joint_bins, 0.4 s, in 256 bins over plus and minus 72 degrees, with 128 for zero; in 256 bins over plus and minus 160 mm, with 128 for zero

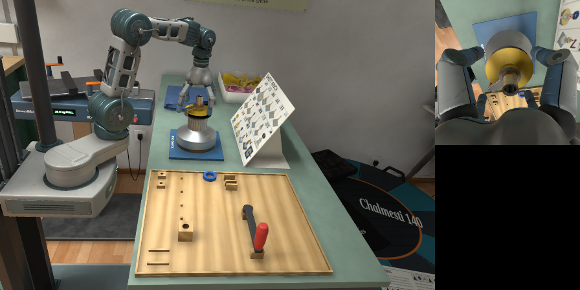R joints -52 15 10 97 0 74 91, 452 353 1032, 0 0 -100, 59 -81 0, 123, tips 0 -71 157, 71 0 158, 0 71 158, -89 0 158. Torso joints 577. Base. Camera 374 -851 1550, 13 86 -50, 99 -9 10

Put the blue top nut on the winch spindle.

128 128 128 127 128 129 128 197 128 128 128 128 128 128 128 128 128 138 128 128 128 128 128 128
